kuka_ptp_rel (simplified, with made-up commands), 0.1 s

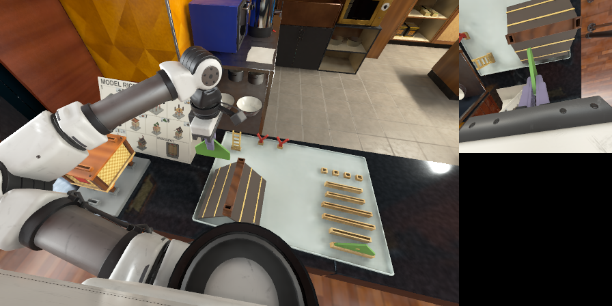R joints -85 100 72 128 71 97 49, 574 110 253, 0 -1 -100, -100 10 0, 5. Torso joints 665. Base. Head 8 52. Camera 244 10 650, 61 9 -79, 14 -99 0

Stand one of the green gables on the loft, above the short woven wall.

PTP_REL {A1 -2.31, A2 1.54, A3 1.07, A4 -2.43, A5 -0.26, A6 -1.01, A7 4.75}
GRIP(0.2)
